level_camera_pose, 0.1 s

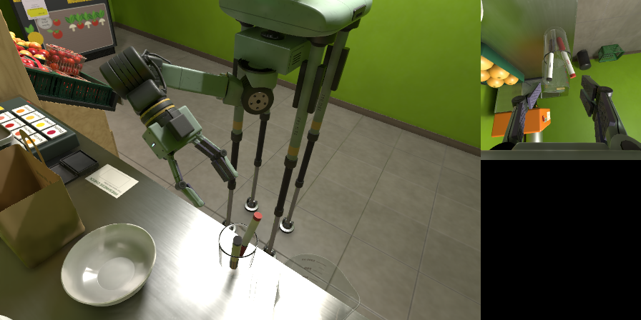R -25 381 371, 63 66 -42, 63 -12 77, 70. Camera 580, 5 65 76, 100 -7 0
R494595343563566458563488577070

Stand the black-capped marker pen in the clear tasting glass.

R493592349563566459563488577070
